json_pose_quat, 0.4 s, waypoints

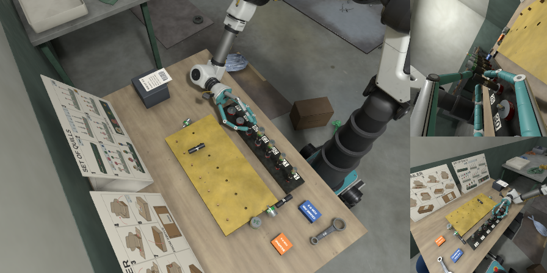R 349 -245 81, -4 100 -2, -1 -2 -100, 31, tips 0 -23 199, 19 10 199, -19 10 199. Base. Camera 765 130 946, -25 -43 -87, -82 57 -4
{"arm": {"position": [0.349, -0.245, 0.081], "rotation": [0.699, -0.714, -0.011, 0.017], "gripper": 0.031, "thumb": [0.000, -0.023, 0.199], "index": [0.019, 0.010, 0.199], "middle": [-0.019, 0.010, 0.199]}, "base": [0.000, 0.000, 0.000]}

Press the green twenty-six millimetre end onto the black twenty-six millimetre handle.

{"arm": {"position": [0.352, -0.253, 0.114], "rotation": [0.694, -0.720, -0.014, 0.012], "gripper": 0.036, "thumb": [0.000, -0.026, 0.200], "index": [0.023, 0.013, 0.199], "middle": [-0.022, 0.013, 0.199]}}
